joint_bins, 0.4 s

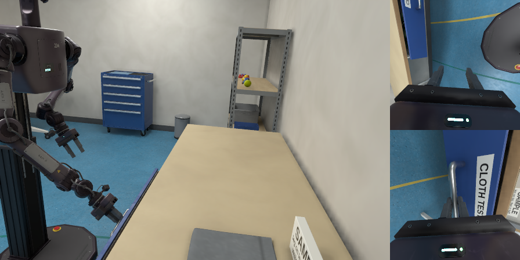R joints 13 19 -58 48 23 -11 -38, 526 -205 698, 78 0 -63, 63 1 78, 14. L joints -37 35 -67 116 62 -27 -76, 155 102 845, 57 -5 -82, -82 0 -57, 55. Torso joints 866. Base. Camera 928 -1124 1417, -12 95 -29, 99 14 6

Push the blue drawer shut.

133 124 129 119 126 131 129 0 128 128 128 128 128 128 128 127 128 128 128 128
